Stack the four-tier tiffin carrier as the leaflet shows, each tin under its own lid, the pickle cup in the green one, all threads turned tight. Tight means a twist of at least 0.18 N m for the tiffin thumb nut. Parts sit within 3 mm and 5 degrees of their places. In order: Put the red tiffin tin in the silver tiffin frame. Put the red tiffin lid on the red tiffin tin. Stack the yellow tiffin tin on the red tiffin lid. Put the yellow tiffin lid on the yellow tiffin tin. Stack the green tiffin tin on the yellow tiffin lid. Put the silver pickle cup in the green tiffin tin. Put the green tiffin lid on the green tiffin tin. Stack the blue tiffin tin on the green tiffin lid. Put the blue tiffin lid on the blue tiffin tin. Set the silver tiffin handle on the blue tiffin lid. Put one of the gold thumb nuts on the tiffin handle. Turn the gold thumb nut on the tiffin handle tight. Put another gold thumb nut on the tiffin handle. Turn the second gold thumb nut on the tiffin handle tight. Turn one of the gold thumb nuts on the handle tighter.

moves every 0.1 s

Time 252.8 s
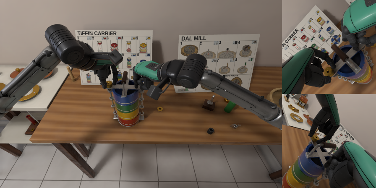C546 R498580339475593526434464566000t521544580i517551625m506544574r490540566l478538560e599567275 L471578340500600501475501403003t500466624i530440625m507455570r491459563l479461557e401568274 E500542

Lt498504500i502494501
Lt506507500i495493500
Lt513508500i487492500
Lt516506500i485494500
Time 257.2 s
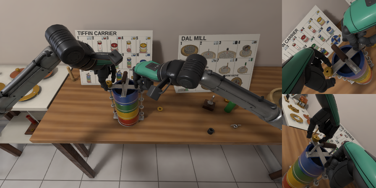C546 R498580339474593526434464566000t521544580i517551625m506544574r490540566l478538560e600567275 L471578340500600501475501403017t514474624i517429625m507455570r491459563l479461557e401568274 E500542

Lt505494499i497507499
Lt501488498i500513498
Lt500488498i501514498
Lt498492498
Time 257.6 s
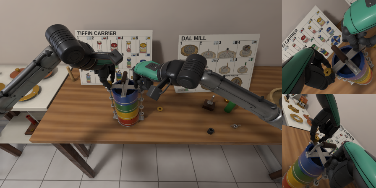C546 R498580339474593526434464566000t521544580i517551625m506544574r490540566l478538560e599567275 L471578340500600501474501403005t517464623i515432625m507455570r491459563l479461557e401568274 E500542

R501511502 Lt497496499i503512497
Lt496497499i504512497
Lt495496499i505512497
Ri499501500 Lt495494499i505512497
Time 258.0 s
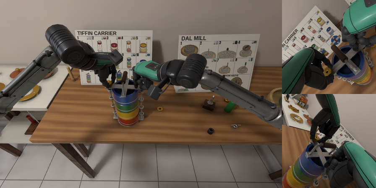C546 R498580339474593525434464566000t521544580i517551625m506544574r490540566l478538560e599567275 L471578340500600501474501403003t512464623i520436625m507455570r491459563l479461557e401568274 E500542

Lt495493499i504512497
L499501501t496492499i503511497
Lt497491499i501509498
Li501505499
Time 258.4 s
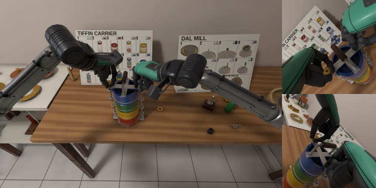C546 R498580339475593526434464566000t521544580i517551625m506544574r490540566l478538560e599567275 L471578339500600501474501403000t508461624i524448622m507455570r491459563l479461557e401568274 E500542

Lt492504500i506492502
Lt490506500i508489503
Lt492507500i505489502
Lt502508500i497491501
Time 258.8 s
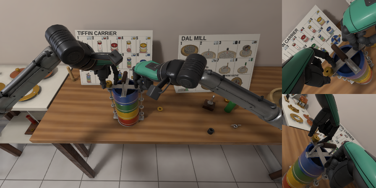C546 R498580339474593526434464566000t521544580i517550625m506544574r490540566l478538560e599567275 L471579340500600501475501403006t499467624i531437625m507455570r491459563l479461557e401568274 E500542

R502511501 Lt511508500i489492500
Lt516507500i485494500
Lt513503500i489498500
Lt507497499i495504499
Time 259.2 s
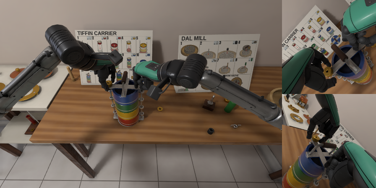C546 R498580339474593526434464566000t521544580i517551625m506544574r490540566l478538560e599567275 L471578340500600501475501403017t516474624i516429625m507455570r491459563l479461557e401568274 E500542

Lt502490498i499511498
Lt501487498i501514498
Lt498491498
Lt497495499i502513497
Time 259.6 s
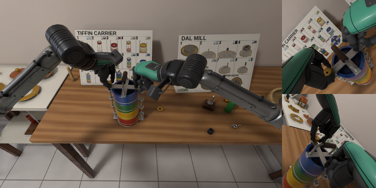C546 R498580339474593525434464566000t521544580i517551625m506544574r490540566l478538560e599567275 L471578340501600501474501403004t517463623i515433626m507455570r491459563l479461557e401568274 E500542

Lt496497499i503512497
Lt495496499i504512497
Lt495495499i505512497
Lt495493499i504512497
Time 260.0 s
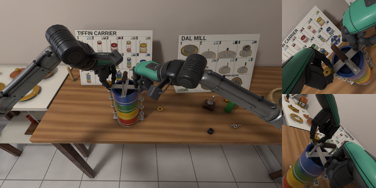C546 R498580339474593525434464566000t521544580i517551625m506544574r490540566l478538560e599567275 L471578340500600501474501403002t510463623i521438625m507455570r491459563l479461557e401568274 E500542

Lt496492499i503511497
Lt497491499i502510497
hold
Lt493503500i506494502
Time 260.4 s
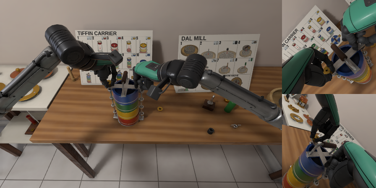C546 R498580339475593526434464566000t521544580i517552626m506544574r490540566l478538560e599567275 L471578339500600501475501403000t507460624i525448622m507455570r491459563l479461557e401568274 E500542

Lt491506500i508490503
Lt491506500i506491502
L500501502t499507500i500493500
Ri500500499 Lt508509500i492492500
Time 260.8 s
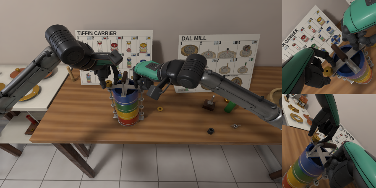C546 R498580339474593526434464566000t521544580i517551625m506544574r490540566l478538560e600567275 L471579340500600501475501403008t500468624i530436625m507455570r491459563l479461557e401568274 E500542

Lt515508500i486492500
Lt515505500i486495500
Lt510499500i492501500
Lt504493499i498509499
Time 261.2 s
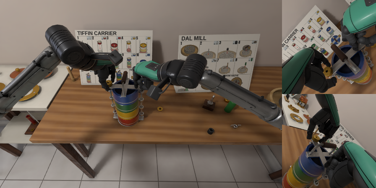C546 R498580339474593526434464566000t521544580i517551625m506544574r490540566l478538560e599567275 L471579340500600501474501403016t516473624i515429625m507455570r491459563l479461557e401568274 E500542

Lt501488498i501514498
Lt498489498i502514498
Li501513497
Lt497497499i502512497
